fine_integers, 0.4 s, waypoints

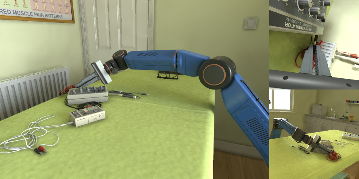R 978 -798 41, 90 2 -44, 44 -7 89, 7. Camera 1036 144 306, -35 -89 -30, -93 37 -1
97751,-79762,4059,16006,15085,10193,709

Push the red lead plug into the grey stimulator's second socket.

97942,-78457,3797,16020,15089,10188,8
